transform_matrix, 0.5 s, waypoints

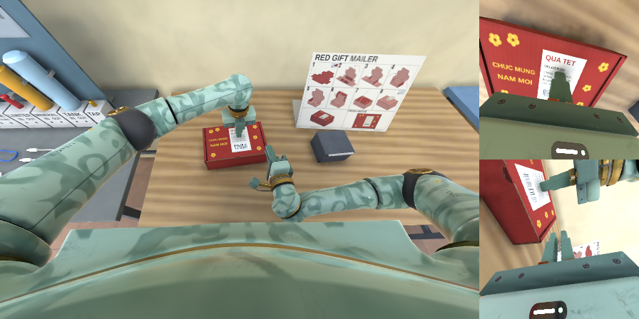R 406 -111 131, 97 13 -20, 20 1 98, 8. L 508 -8 95, 0 0 -100, 13 -99 0, 0. Base. Camera 118 -1 609, 47 -1 -88, -3 -100 0
right matrix: -0.126 0.201 0.971 0.406 0.992 0.014 0.126 -0.111 0.012 0.979 -0.201 0.131; gripper: 0.008
left matrix: 0.992 0.127 0.003 0.508 0.127 -0.992 0.002 -0.008 0.003 -0.001 -1.000 0.095; gripper: 0.000
base: 0.000 0.000 0.000

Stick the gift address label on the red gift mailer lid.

right matrix: -0.125 0.192 0.973 0.420 0.992 0.022 0.123 -0.214 0.002 0.981 -0.193 0.151; gripper: 0.010
left matrix: 0.992 0.127 -0.002 0.504 0.127 -0.992 0.002 -0.010 -0.002 -0.002 -1.000 0.097
